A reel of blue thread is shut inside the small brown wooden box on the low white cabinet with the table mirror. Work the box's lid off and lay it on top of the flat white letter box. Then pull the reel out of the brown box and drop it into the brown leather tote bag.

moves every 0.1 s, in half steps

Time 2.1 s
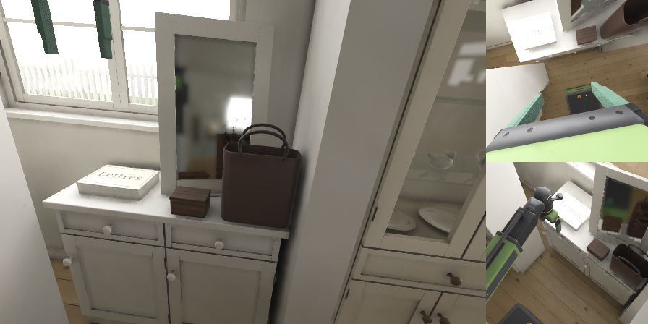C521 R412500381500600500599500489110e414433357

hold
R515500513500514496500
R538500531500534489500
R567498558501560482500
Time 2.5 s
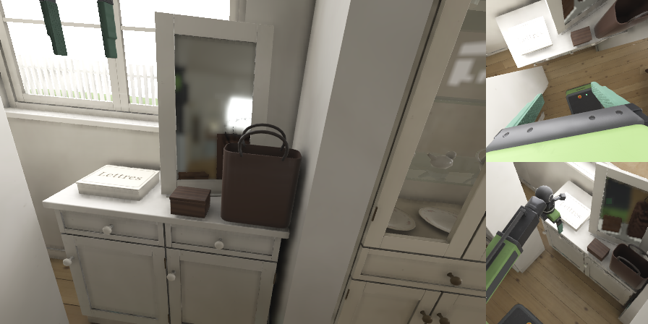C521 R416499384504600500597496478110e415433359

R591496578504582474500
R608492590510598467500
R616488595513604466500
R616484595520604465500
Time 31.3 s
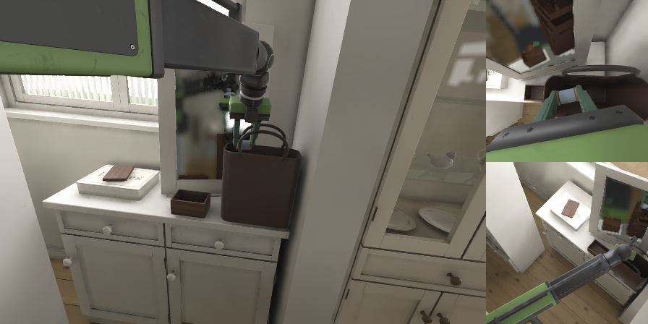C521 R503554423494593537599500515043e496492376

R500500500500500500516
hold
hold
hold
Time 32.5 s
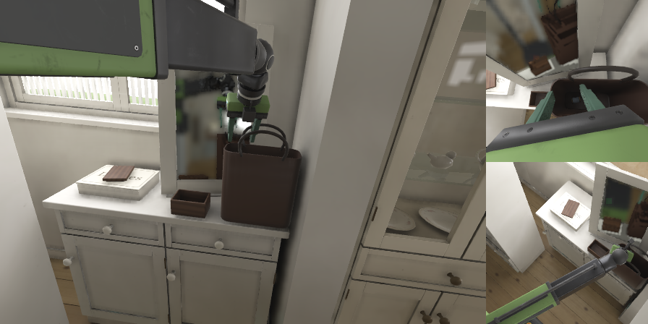C521 R499549423492585552599501515059e495492368

R422458473530500504500
R402470460521500504500
R395482455512500501500
R397494454
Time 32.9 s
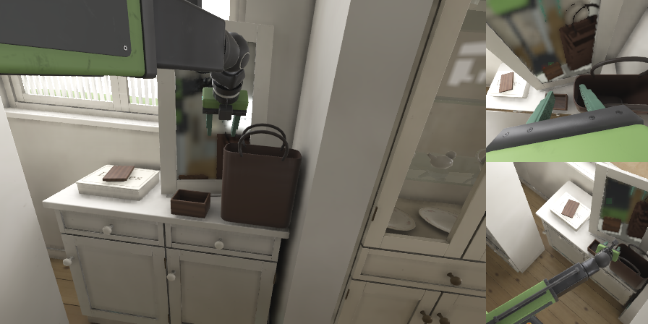C521 R485545418491578562599500515059e482492354

R403500458
R418502464497500499500
R437504471
R464502483
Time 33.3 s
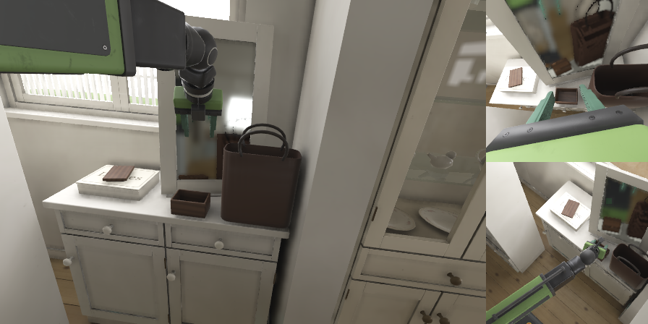C521 R469545410491578561599500514059e468492346

R484502494498498501500
hold
hold
R500500500
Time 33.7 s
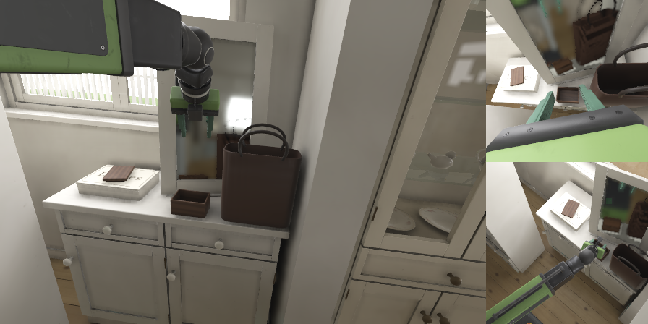C521 R468545410491579561599500515059e466492346

hold
hold
hold
hold
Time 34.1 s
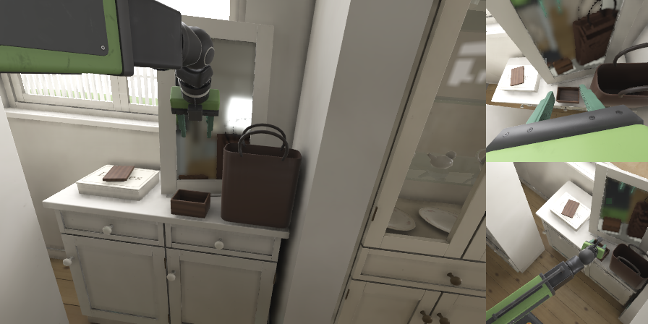C521 R468545410490579561599500515059e467492346

hold
hold
hold
hold
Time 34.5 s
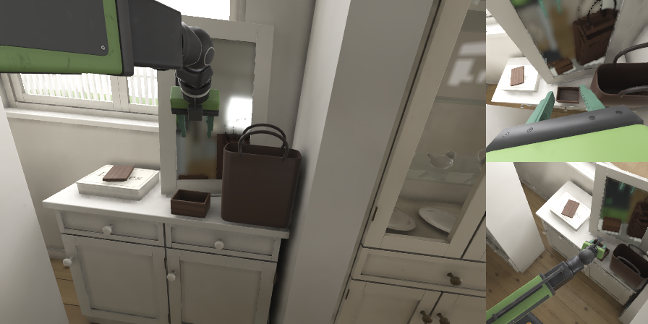C521 R468545410490579561599500515059e467492346

hold
hold
hold
hold
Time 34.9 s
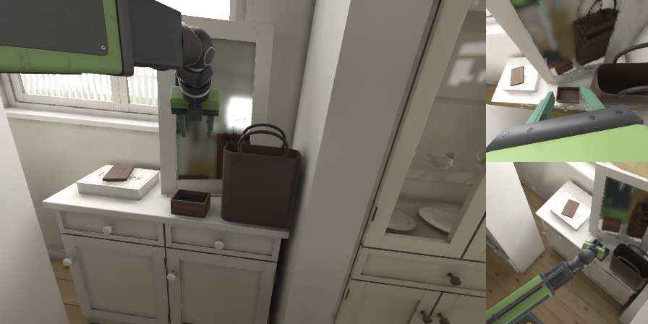C521 R468545410490579561599500515059e467492346

done
